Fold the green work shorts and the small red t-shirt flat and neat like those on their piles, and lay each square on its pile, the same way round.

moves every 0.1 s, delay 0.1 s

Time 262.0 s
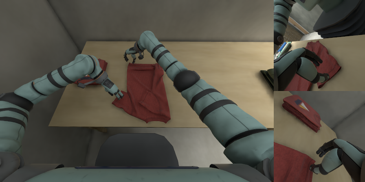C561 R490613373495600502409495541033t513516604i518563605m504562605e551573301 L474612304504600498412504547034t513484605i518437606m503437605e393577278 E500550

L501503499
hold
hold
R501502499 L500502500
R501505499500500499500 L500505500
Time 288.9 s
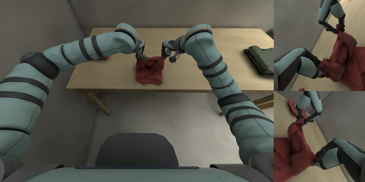C561 R539585353501598521455481587001t513529605i518542606m504542605e599585285 L506584353501598521454519413000t512469604i518459605m504459604e424556304 E500550

R500492506501500500500 L500492506501500500500
R501488510502500500500 L499489510502500500500
R501486512502500500500 L499487513502500500500
R500486515502500501500 L499486516503500501500
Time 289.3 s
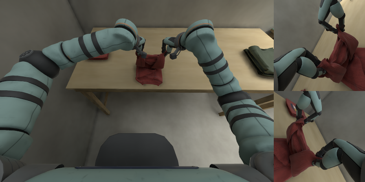C561 R539581356501597522455480587001t513529605i518542606m504542605e598583287 L506581356501598522454520413000t512469604i518459605m504459604e425554304 E500550

R500486517503500501500 L499486517503500501500
R501486519504500500500t505538479 L500487519503500500500
R501487520504500500500 L500487520504500499500
R501489520504500500500 L499489520504500499500
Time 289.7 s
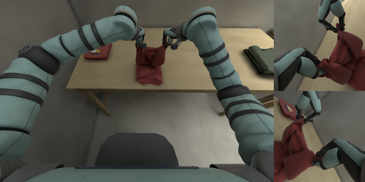C561 R540575364500597526455477586001t513529605i518543606m504542605e595579291 L506575365500597525454522414000t512469604i518459605m504459604e427551305 E500550

R501491521504500500500 L499492521504500500500
R501495521504501500500 L500496521505500500500
R500499521505500500500 L500499521505500500500
R500502520505500500500 L500502520504500500500
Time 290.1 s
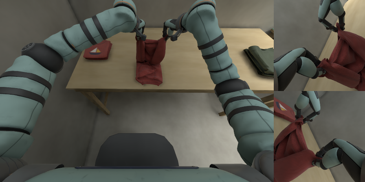C561 R540571374500595531455473585001t513529605i518543606m504542605e592576294 L506572375500595531454528416000t512469604i518459605m504459604e431550306 E500550

R500504519504500500500 L500503519504500500500
R500504515504500500500 L499504515504500500500
R500503510 L500504510503500500500
R500502504 L500502504
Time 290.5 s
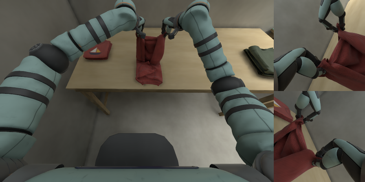C561 R540573383500593536455468583001t513529605i518543606m504542605e588575296 L506573383500593536454532417000t512469604i518459605m504459604e435551306 E500550

R500501500501500500500 L499500500
hold
hold
L500500499
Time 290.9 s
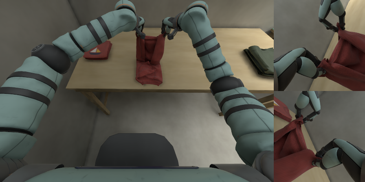C561 R540573384500593537455467583001t513529605i518543606m504542605e588576296 L506573385500593537454533418000t512469604i518459605m504459604e435552307 E500550

hold
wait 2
R499499499
R499500498 L500500498
R500503495502500500500 L499503494502500500500
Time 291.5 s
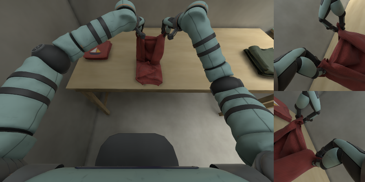C561 R540573384500593537455467583001t513529605i518543606m504542605e588575296 L506573385500593537454533418000t512469604i518459605m504459604e435552307 E500550

R500505490503500500500 L499506490503500500500
R499508484505500500500 L499508486505500500500
R499511481506500500500 L499512481506500500500
R499513479507500500500 L500514479507500500500e487514495
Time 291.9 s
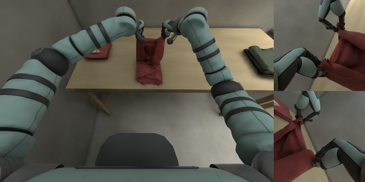C561 R540576380500591542455463581001t513529605i518543606m504542605e590580293 L506576381500591542454537419000t512469604i518459605m504459604e432555306 E500550

R499515478507500500500 L499515478508500500500
R499516477507500500500 L499516477507500500500
R499517477507500500500 L499516478506500500500
R499517479506500500500 L500517480506500500500
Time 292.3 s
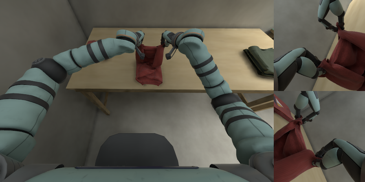C561 R540582371500586551455454577001t513529605i518543606m504542605e595590284 L506582372500586552454546424000t512469604i518459605m504459604e426563303 E500550

R499517479505500500500 L500518480505500500500
R499518479505500500500 L499518480505500500500
R499518480505500500500 L499518480505500500500e494517492
R499518480505500500500 L499518480505500500500e495516492
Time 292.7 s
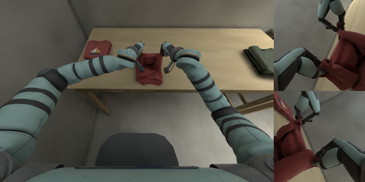C561 R540590362500581559455447572001t513529605i518543606m504542605e597599273 L505590364500581559454552428000t512469604i518458605m504459604e423572299 E500550

R499518480505500499500 L499518480505500500500e496518491
R499518480505500499500 L500518480505500500500e497519490
R499518479504500500500 L500517480504500500500e497518490
R499518479503500500500 L499517480503500500500e497517489
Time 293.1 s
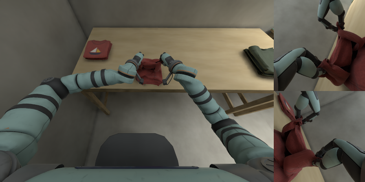C561 R539597354501576565455442568001t513529605i518543606m504542605e598606262 L505598355501576565454558433000t512469604i518458605m504459604e421580295 E500550

R499517480504500500500 L499517480503500500500e498516489
R499516482504500500500 L499517481504500500500e498515490
R499516483503500500500 L500515483503500500500e499513491
R499513486502500500500 L500512487502500500500e500510492
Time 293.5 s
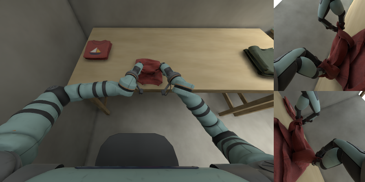C561 R539605346501572569455438565001t513529605i518543606m504542605e597612250 L505605347501572569454561436000t512469604i518458605m504459604e420587291 E500550

R499509490 L500509490e500507494
R500505494501500500500 L500505494501500500500
hold
hold
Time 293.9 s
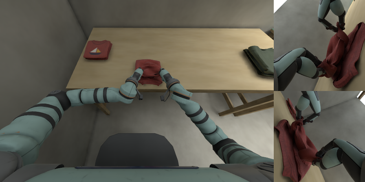C561 R539609341501571571455437563001t513530605i518543606m504542605e597614244 L505609343501571571454563437000t512469604i518458605m504459604e420590288 E500550

L499500499
hold
hold
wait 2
R500501498502500500500 L500501498502500500500
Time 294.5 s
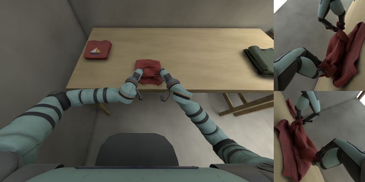C561 R539609341501571571455437563001t513530605i518543606m504542605e597614244 L505609343501571571454563437000t512469604i518458605m504459604e420590288 E500550

R500502496504500500500 L500503496504500500500
R500504494505500500500 L500504493505500500500
R500505492506500500500 L499504492506500500500
R500505491508500500500 L499505491508500500500
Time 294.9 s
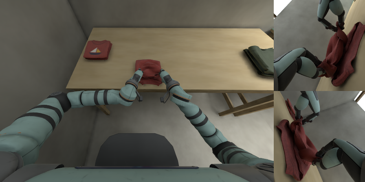C561 R539610340501567574455434560001t513530605i518543606m504542605e596615240 L505610342501567574454566440000t512469604i518458605m504459604e420592286 E500550

R499505490509500500500 L499506490509500500500
R499506490508500500500 L499506490508500500500
R500506490508500500500 L499506490508500499500
R500506490508500500500 L499505491508500500500e501505496
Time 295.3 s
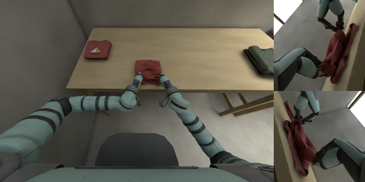C561 R539612336501558582455427552001t513530605i518543606m504542606e591618230 L505612338501558581454572449000t512469604i518458605m504459604e419596283 E500550

R500505490508500500500 L500505492507500500500e502504497
R500504492506500500500 L500504493506500500500e502504496
R500503494504500500500 L499503494504500500500e501504497
R500502496 L500502496502500500500e500502498
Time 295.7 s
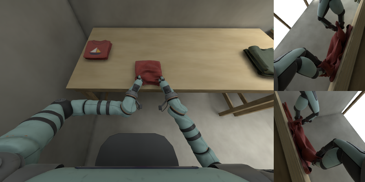C561 R539614333501548587455422544001t513530605i518543606m504542606e583621220 L505614335501549587454578457000t512469604i518458605m504459604e420598281 E500550

hold
hold
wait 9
Rt504534482i497478488m500490494 Lt505468483i497522488m500508495
Rt502519492i499492496m500499497 Lt503483492i499508495m499499498
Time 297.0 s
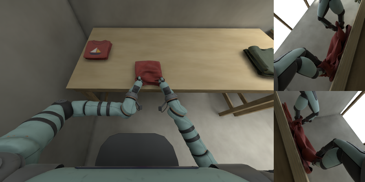C561 R539614332501547588455421542000t513530605i518543606m504543606e581621219 L505614334501547588454579458000t512469604i518458605m504459604e420599281 E500550

Rt500499498i500509500m499510499 Lt501502499i500491500m499488501
Rt499492500i499512500m498512500 Lt501509500i500485500m500485501
Rt500489500i499513499m498513500 Lt501512501i499485500m500486501
Rm499507501 Lt500509501m500493500
